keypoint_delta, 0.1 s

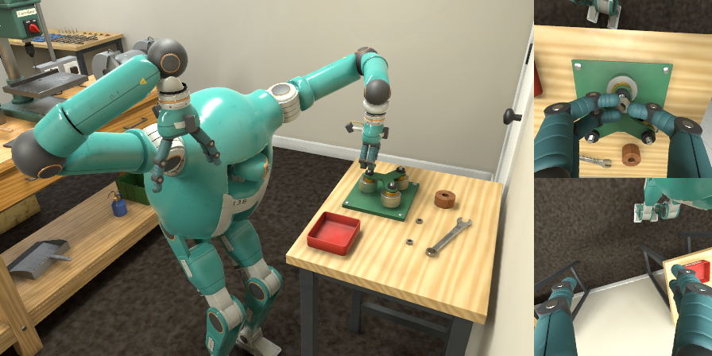R -191 430 789, 0 100 0, 68 0 73, 126, tips 0 -75 146, 12 74 147, -12 74 147. L 282 641 1153, -1 100 2, 48 -1 88, 8, tips 0 14 129, 12 -12 131, -12 -10 130. Base. Camera 1591, -3 50 87, 100 5 0

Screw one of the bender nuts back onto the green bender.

R500500500 L500502501496501492504500505t500496499i500507495m500503498
